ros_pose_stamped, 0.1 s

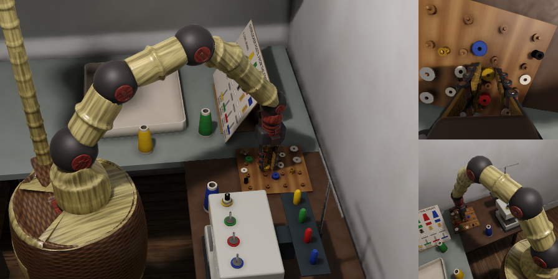R 677 15 36, -1 0 -100, -99 11 1, 24. Base. Camera -168 -1185 1521, 33 65 -69, 89 -46 0
pose: {position: {x: 0.6765, y: 0.0153, z: 0.0356}, orientation: {x: 0.666, y: -0.746, z: -0.005, w: 0.003}}
gripper: {position: 0.0245}
base: {forward: 0.0000, left: 0.0000, turn_left: 0.000}

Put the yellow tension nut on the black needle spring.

pose: {position: {x: 0.6765, y: 0.0157, z: 0.0476}, orientation: {x: 0.666, y: -0.746, z: -0.005, w: 0.003}}
gripper: {position: 0.0213}
base: {forward: 0.0001, left: 0.0000, turn_left: 0.000}
